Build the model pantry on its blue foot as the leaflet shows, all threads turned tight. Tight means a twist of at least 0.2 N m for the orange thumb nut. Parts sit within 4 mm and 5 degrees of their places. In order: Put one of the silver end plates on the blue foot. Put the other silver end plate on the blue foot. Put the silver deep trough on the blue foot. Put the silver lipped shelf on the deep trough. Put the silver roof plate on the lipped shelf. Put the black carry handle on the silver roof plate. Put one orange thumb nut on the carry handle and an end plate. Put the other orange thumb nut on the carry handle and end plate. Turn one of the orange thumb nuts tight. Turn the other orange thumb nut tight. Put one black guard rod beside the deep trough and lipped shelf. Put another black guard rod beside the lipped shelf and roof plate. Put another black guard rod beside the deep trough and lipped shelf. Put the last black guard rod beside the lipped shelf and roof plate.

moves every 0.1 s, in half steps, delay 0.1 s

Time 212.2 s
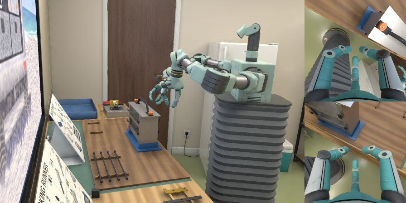C513 R509603690457573446470544584038t500473646i523514646m476514646e592535754 L528578578492598518401489514024t500520647i517490646m483490646e566536507

R457528517486552491500e464490471 L470512452517402492500
L469510450517402492500
L470510452517402492500
L470510454517404492500
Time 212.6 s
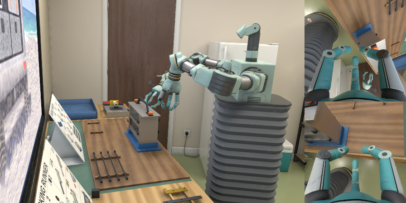C513 R500609695445571456502554584038t500473646i523514646m476514646e587533750 L522581570486597521408495460025t500520647i517490646m483490646e571537502

R504496499500502500500 L470510454517402492500
L468510452519402491500
L466512453519402491500
L464514453519404491500
